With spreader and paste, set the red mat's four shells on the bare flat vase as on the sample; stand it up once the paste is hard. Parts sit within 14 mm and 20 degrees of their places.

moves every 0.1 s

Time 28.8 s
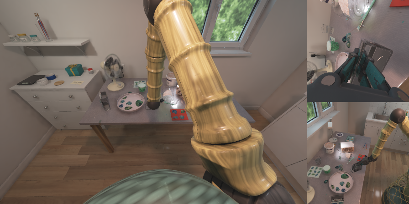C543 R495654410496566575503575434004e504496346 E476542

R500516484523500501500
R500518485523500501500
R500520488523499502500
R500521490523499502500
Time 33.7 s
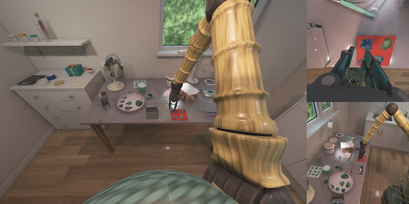C543 R542662410499600499598500478030e552497353 E476542

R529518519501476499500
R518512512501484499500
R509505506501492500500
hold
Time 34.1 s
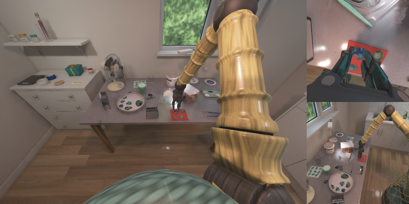C543 R549666414500600499600500499030e563504357 E476542

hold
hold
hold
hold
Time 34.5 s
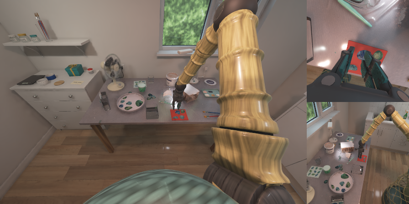C543 R549666414500600500600500499030e563504357 E476542

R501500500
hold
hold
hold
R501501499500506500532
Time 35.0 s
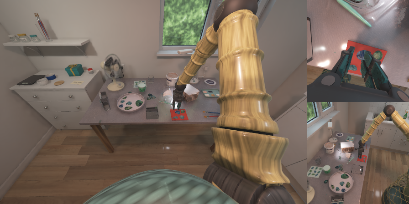C543 R550666414500600500600500499030e563504357 E476542

R502502499500513500500
R504505498500522500500
R505507497500530500500
R506508497501539501500
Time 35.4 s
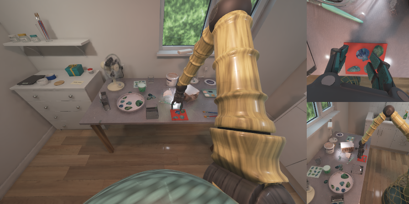C543 R551669413500600500595500468062e559505358 E476542

R507508497501544501500
R508509496500541501500
R507508497500535501500
R505507498501527500500
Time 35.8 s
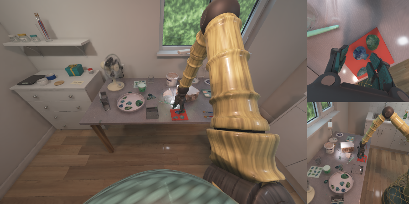C543 R554672412498600502559502420062e553506360 E476542

R503507498500518500500
R501509498500509500500
R500511499500503500500
R498511502
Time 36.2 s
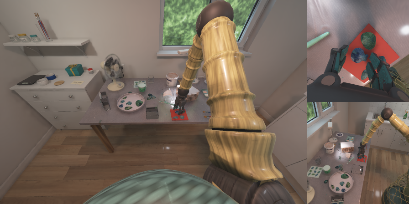C543 R555676412499600502545502411062e550509362 E476542

R496509505500499500500
R494505506500494500500
R492501507501487500500
R492502507501478500500
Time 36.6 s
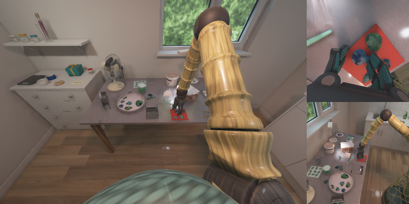C543 R554678414499600502550502413063e550512364 E476542

R491502506501471500500
R489502505501468501500
R490502504501470501500
R492502503501477501500
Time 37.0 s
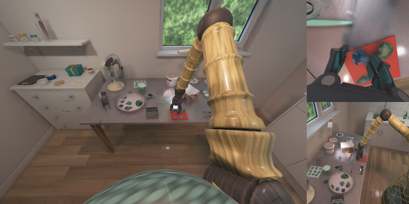C543 R550678416498600501580502440063e554513364 E476542

R494502502501484500500
hold
R498501500500497501500
hold
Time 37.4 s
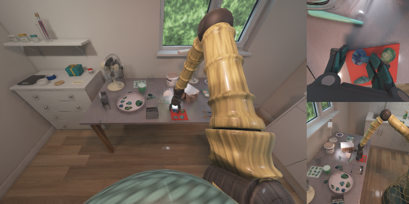C543 R548678417499600501590502457063e555513364 E476542

hold
R497501500501494501500
R495501500501487500500
R493501499500479500500e513503500
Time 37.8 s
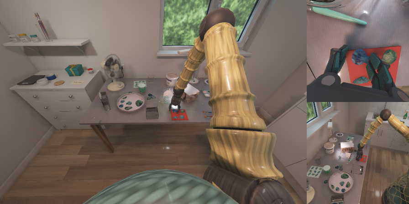C543 R547678417498600501594502465062e555513364 E476542

R491500498500474501500e516503500
R489500498500476501500e512502500
R488500499500482501500
R483500499500490500500
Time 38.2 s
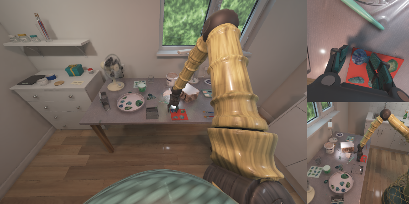C543 R542678416498600500600502497062e559514364 E476542

R481500499
R480500499500499501500
R482501500
R489501500
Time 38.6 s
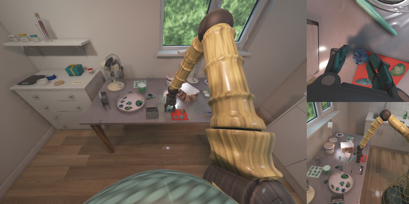C543 R536678416498600500600502501062e554514365 E476542

hold
hold
hold
R498494500
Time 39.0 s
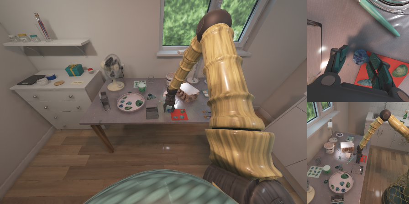C543 R534678416498600500600502501062e553514365 E476542

R497487500500501500500
R501479502500507500500
R507475505500515500500
R513477510500525499500
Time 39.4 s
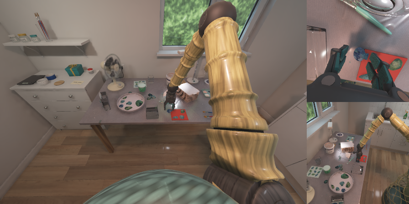C543 R535670418498600500599502490062e553508361 E476542

R518480515499534499500
R521482517499541499500
R522482519499545499500
R519488518499547499500
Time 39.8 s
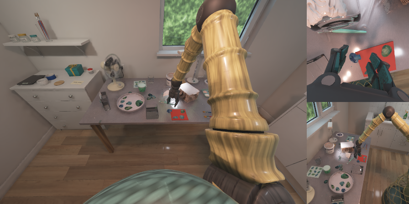C543 R543662424499600500577501436062e547504359 E476542

R516495519499546499500
R513502518499545499500e478512507
R511505517500544499500
R509505515500538500500
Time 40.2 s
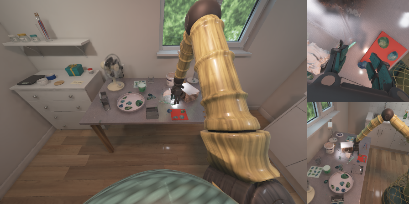C543 R549661431500600499527499404062e538508362 E476542

R507503513500532500500
R506502508500523500500
R503501505501514499500
R502500503501507499500
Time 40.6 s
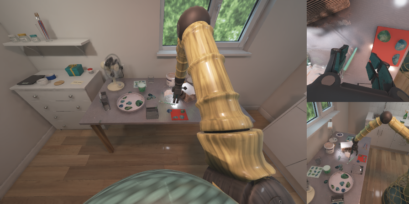C543 R552663436500600500483500401062e532512364 E476542

hold
R500500500500500500500
hold
R499500500500500500460
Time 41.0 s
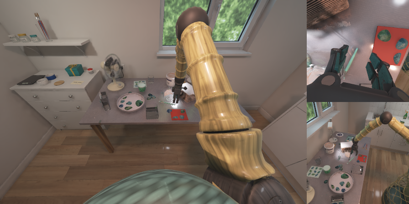C543 R552663437500600500481500402061e532512364 E476542

hold
hold
hold
hold
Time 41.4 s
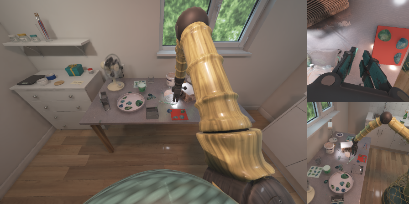C543 R552663437500600500481500402022e532512364 E476542

R500499499
R501501499
R503508498504500500500
R505517498507500499500
R504523498506500499500
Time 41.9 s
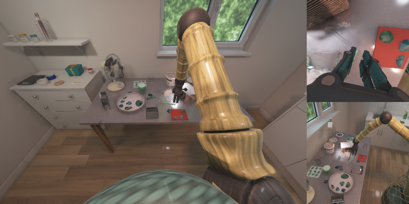C543 R553667436501600505481505402022e534513364 E476542

R502525500504500499500
R501524501
R500521501
R500516500
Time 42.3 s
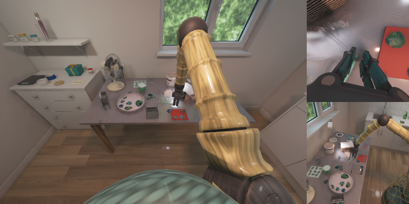C543 R554676436502600508481508402022e535520368 E476542

R500510500
R500505499
hold
hold
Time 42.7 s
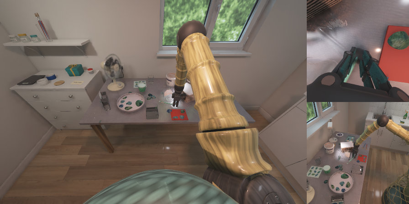C543 R554679437502600508481508402021e535522369 E476542

R500502500500500500479
R500501499
R500500500
hold
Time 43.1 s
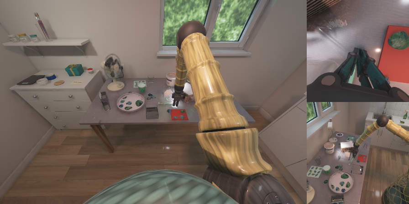C543 R554680436502600508481508402007e535522369 E476542

hold
hold
hold
hold
R506499496
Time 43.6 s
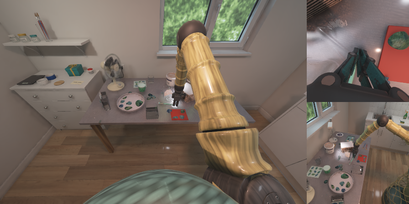C543 R554679436502600508481508402007e535522369 E476542

R514498492
R522498492500498500500
R528498494499497500500
R531500495498497501500
